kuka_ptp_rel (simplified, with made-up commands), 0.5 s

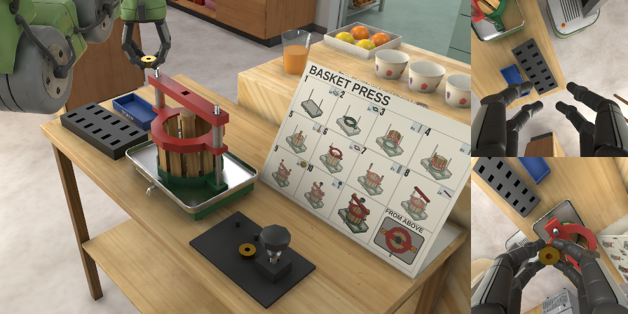R joints -40 21 62 21 130 134 -153, 488 147 287, -2 -2 -100, 80 -60 0, 9, tips 19 -14 146, 18 11 147, -18 12 146, -18 -13 146. L joints 31 -32 91 56 65 -154 12, 396 388 289, 0 0 -100, -92 39 0, 53, tips 18 34 147, 18 -34 147, -18 -18 147, -18 19 147. Torso joints 815. Base. Camera -22 -709 728, 54 61 -58, 75 -66 1

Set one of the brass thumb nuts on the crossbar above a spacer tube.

R: PTP_REL {A1 0.41, A2 8.47, A3 -9.76, A4 -2.07, A5 3.45, A6 -5.26, A7 0.17}
R: GRIP(0.0)
L: PTP_REL {A1 0.06, A2 -0.15, A3 0.06, A4 0.13, A5 0.04, A6 -0.02, A7 -0.03}
L: GRIP(53.1)
